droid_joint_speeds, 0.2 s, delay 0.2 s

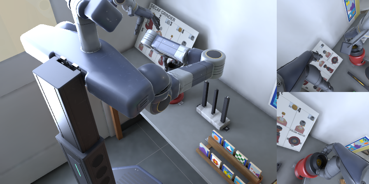R joints 6 82 -93 93 48 -103 113, 479 0 980, -1 1 -100, 87 -49 -1, 48, tips 14 15 124, 24 78 125, 6 77 125, -10 43 56, -22 42 51. L joints 49 69 -55 100 68 -89 3, 516 189 1094, 0 0 -100, -83 56 0, 96, tips 15 12 123, 21 -106 124, 4 -106 125, -13 -107 122, -28 -104 102. Torso joints 622. Base. Camera -432 -672 1981, 48 50 -72, 65 -75 -8

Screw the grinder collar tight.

[0.07, 0.17, -0.18, 0.15, 0.11, 0.26, -0.12, 0.46, -0.005, -0.034, 0.000, -0.001, 0.024, 0.000, 0.002, 0.023, 0.001, 0.000, 0.000, 0.000, 0.000, 0.000, 0.000, 0.00, 0.01, 0.01, 0.00, 0.01, 0.00, 0.00, 0.00, 0.000, 0.000, 0.000, 0.000, 0.000, 0.000, 0.000, 0.000, 0.000, 0.000, 0.000, 0.000, 0.000, 0.000, 0.000, -0.003, 0.000, 0.000, 0.00]
